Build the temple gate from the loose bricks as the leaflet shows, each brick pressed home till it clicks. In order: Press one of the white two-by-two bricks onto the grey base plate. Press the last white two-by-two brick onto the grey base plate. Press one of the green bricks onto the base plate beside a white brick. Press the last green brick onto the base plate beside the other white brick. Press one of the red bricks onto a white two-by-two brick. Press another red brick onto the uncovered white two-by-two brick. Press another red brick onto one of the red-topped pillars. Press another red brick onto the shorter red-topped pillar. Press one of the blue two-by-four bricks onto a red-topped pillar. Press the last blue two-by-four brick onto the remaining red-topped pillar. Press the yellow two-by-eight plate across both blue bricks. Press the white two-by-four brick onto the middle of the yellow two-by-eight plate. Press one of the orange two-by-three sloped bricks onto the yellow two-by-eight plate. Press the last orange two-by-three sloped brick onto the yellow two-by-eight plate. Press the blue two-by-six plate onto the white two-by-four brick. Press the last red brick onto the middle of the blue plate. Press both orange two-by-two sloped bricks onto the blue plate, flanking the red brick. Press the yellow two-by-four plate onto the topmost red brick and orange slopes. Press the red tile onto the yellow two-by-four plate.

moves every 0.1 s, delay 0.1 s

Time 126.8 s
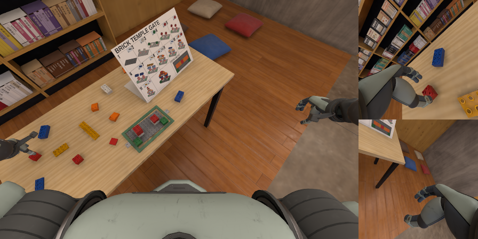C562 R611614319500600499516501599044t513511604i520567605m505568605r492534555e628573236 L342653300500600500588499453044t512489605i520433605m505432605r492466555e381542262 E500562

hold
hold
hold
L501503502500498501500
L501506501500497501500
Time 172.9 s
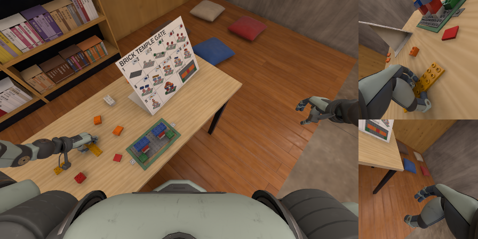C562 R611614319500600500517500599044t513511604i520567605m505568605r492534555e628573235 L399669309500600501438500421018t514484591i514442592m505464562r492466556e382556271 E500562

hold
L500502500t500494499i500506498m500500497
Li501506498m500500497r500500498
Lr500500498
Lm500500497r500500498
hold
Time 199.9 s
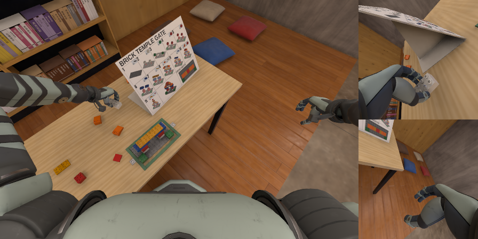C562 R611614319500600500517500599044t513511604i520567605m505568605r492534555e628573235 L423650357500600500462500408026t513480604i520442605m505441605r492464547e402546293 E500562

L525492476500481500500
L525493477500480500500
L525493477500480500500
L524493476500481500500
L524492477500481500500
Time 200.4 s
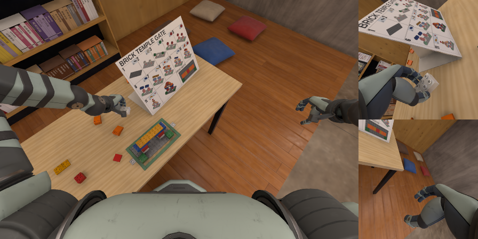C562 R611614319500600500517500599044t513511604i520567605m505568605r492534555e628573235 L437645344500600500498500400026t513480604i520442605m505441605r492464547e407538295 E500562

L524492477500480500500
L524492477500480500500
L524492477500480500500
L524493477500480500500
L524493477500480500500
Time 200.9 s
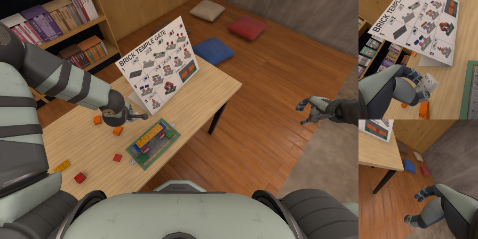C562 R611614319500600500517500599044t513511604i520567605m505568605r492534555e628573235 L450641332501600500533500406026t513480604i520442605m505441605r492464547e429532303 E500562

L523493477500480500500
L523492476500479501500
L525493475500480501500
L526495475500483500500
L521501479500488500500
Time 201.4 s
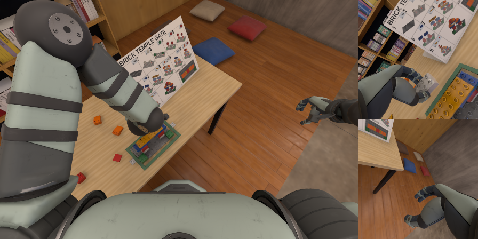C562 R611614319500600500517500599044t513511604i520567605m505568605r492534555e628573235 L463637319500600500564500424026t513480604i520442605m505441605r492464547e458531304 E500562

L514508486t501475491e519510500
L507508492e509510502
hold
L500501499500500499500
hold
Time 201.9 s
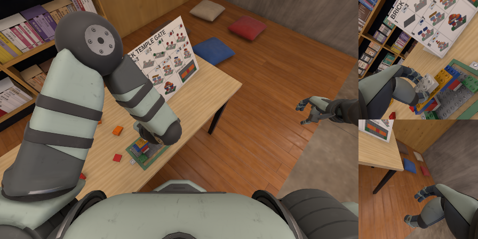C562 R611614319500600500517500599044t513511604i520567605m505568605r492534555e628573235 L470638312500600500572500431026t513480604i520442605m505441605r492464547e467534303 E500562

L499501499
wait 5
L499501499
hold
hold
L499505499500499500500t503474491i498515496m500513495
L499509500500498500500t503472490m500514495
L500508500i497516495
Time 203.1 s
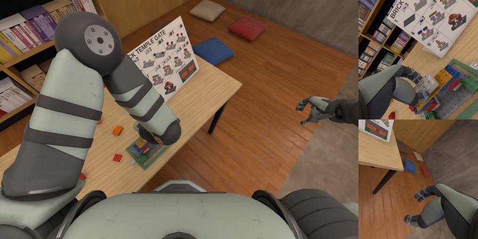C562 R611614319500600500517500599044t513511604i520567605m505568605r492534555e628573235 L470639313500600499573499431026t512480604i520442605m505441605r492464547e467534304 E500562

L500505501t503472489
L498503500500500499500
L496503500
L496502498
L498502496
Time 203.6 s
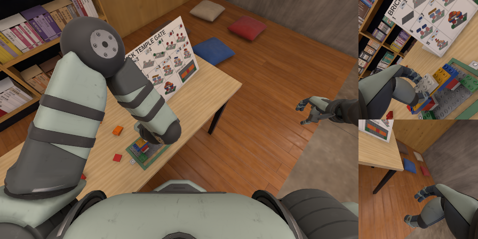C562 R611614319500600500517500599044t513511604i520567605m505568605r492534555e628573235 L470641313501600499573499432026t512480604i519442605m505441605r492464547e467536305 E500562

L501502496
L503502497
L503502499
L501502502
L498503502
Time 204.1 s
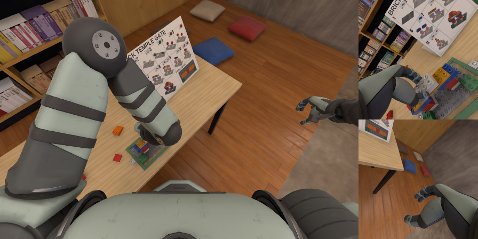C562 R611614319500600500517500599044t513511604i520567605m505568605r492534555e628573235 L470641312501600499573499432026t512480604i519442605m505441605r492464547e468536305 E500562

L496503500
hold
L498503497
L499504497i499515496
L500505498
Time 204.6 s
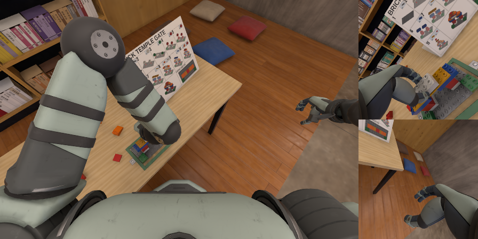C562 R611614319499600500517500599044t513511604i520567605m505568605r492534555e628573235 L470641313501600499573499432026t513480604i519442605m505442605r492464547e467536305 E500562

L500507499
L499509499
L499511499
L500512499
L500511499
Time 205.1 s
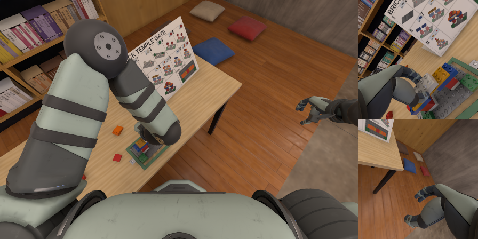C561 R611614319500600500517500599044t513511604i520567605m505568605r492534555e628573235 L470642313501600500573499432026t513480604i519442605m505442605r492464547e467537305 E500562

L499512498
L499512498
hold
L500508498
L500505498
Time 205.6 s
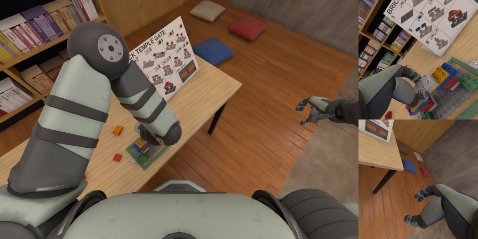C561 R611614319499600500517500599044t513511604i520567605m505568605r492534555e627573235 L470643313501600500573500432026t512481604i519443605m505442604r492464547e468538306 E500562

L500505498
L500505498
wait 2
L500504498t501485496i500508498m500507498
L500503498t500499500i500501500m500501500
L500502498t500501500i500499500m500499500
hold
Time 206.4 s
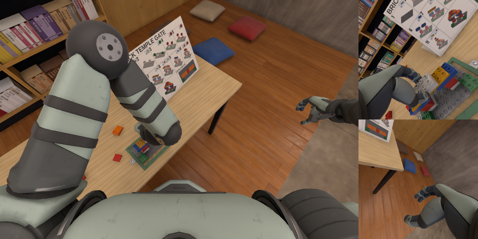C562 R611614319500600500517500599044t513511604i520567605m505568605r492534555e628573235 L470642313501600500574499432028t512482604i519441605m506441605r492464547e468537305 E500562

L500501499t500501500i500499500m500499500
L499498499
L498489501t500505500i499495500m500496500
L495481504500501500500t500508500i500492500m500491500r500501504
L487482511500506500500t500506500m500493500r500502505
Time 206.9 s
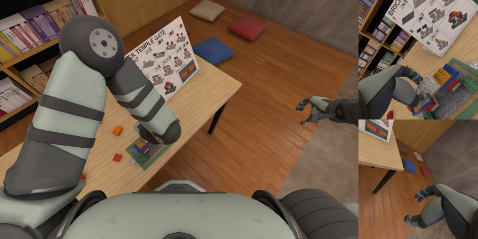C562 R611614319500600500517500599044t513511604i520567605m505568605r492534555e628573235 L470639313501600499573499432035t512485604i519438606m506438605r492464547e467535304 E500562

L479489518500512500500t500503500r500502506
L478497520500516500500i501499500r500501505
L480502518500518500500
L481504515500519500500e459502502
L481505513500520500500
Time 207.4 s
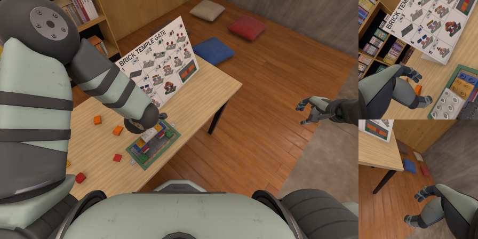C562 R611614319500600500517500599044t513511604i520567605m505568605r492534555e628573235 L460635323501600499554499416045t512490604i520432606m506432605r492466555e452529304 E500562

L479506511500520500500
L479507510500520500500
L479507509500520500500
L478507508500519500500
L478507507500519500500
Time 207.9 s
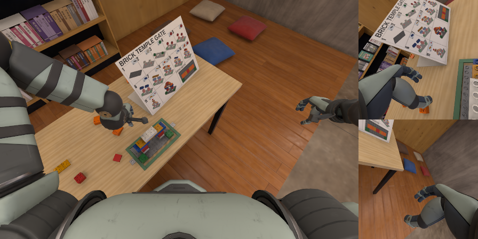C562 R611614319499600500517500599044t513511604i520567605m505568605r492534555e628573235 L450638329500600498520498402045t512490604i520432606m506432605r492466555e423531300 E500562

L478506507500520500500
L478506506500521500500
L478507505500521500500
L478507505501520500500
L478506505501520499500
